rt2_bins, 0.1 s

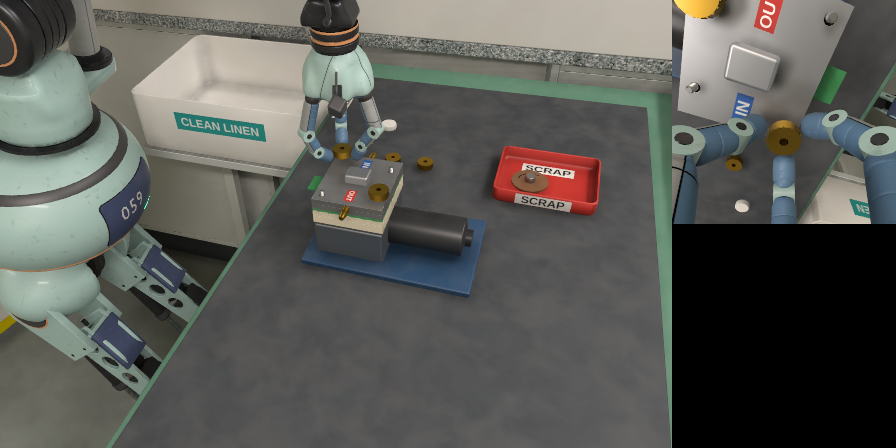R 417 4 136, 0 0 -100, -96 29 0, 30, tips 0 -23 146, 20 12 146, -20 12 146. Base. Camera 595 -674 603, -21 73 -66, 97 23 -6

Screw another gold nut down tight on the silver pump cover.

0 128 128 128 127 126 129 200 128 128 128 128 128 128 128 128 128 128 128 128
